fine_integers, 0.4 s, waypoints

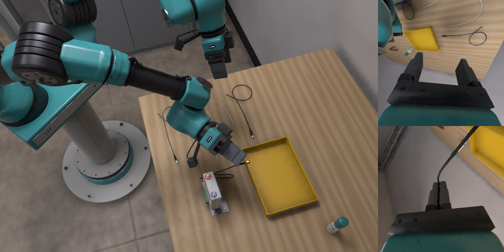R 811 46 184, 98 -7 -18, -10 58 -81, 2. L 637 233 256, 40 -16 -90, -37 87 -31, 72. Camera 931 -278 939, -33 38 -87, 81 58 -6
81071,4597,18420,-7790,16356,-7521,228,63732,23276,25611,-6155,26885,-3482,7244

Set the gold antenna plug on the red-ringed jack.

80659,3977,21250,-12488,11098,-8848,32,64623,21771,23642,-11634,26168,-4791,6744
